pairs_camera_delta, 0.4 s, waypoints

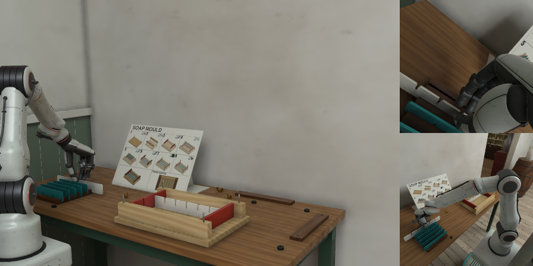R -535 199 1935, 2 99 16, 57 -15 81, 12, tips 21 50 177, 34 83 178, 9 83 177, -14 57 94, -31 56 84. Base. Camera 558, -2 -99 -16

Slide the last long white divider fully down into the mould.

position x=-1 y=+9 z=+2 rotation rx=+0.1 ry=+0.1 rz=+0.0 grip=+1 thumb thumb_x=+0 thumb_y=+0 thumb_z=+0 index index_x=+0 index_y=+0 index_z=-1 middle middle_x=+0 middle_y=+1 middle_z=+0 ring ring_x=+0 ring_y=+0 ring_z=+0 little little_x=+0 little_y=+0 little_z=+0 | base forward=+0 left=+0 turn_left=+0.0
